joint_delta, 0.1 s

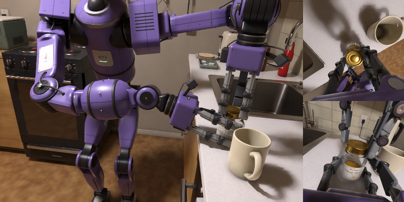R joints 92 3 -63 81 -141 24 16, 459 498 46, 12 97 -23, 99 -12 0, 67. L joints -36 101 73 98 -77 94 82, 456 504 115, 0 0 -100, 93 -36 0, 52. Torso joints 372. Camera 1029 332 366, -90 -10 -42, -13 99 5

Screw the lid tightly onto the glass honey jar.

R502501499499505498500488 L516500480499498496269489
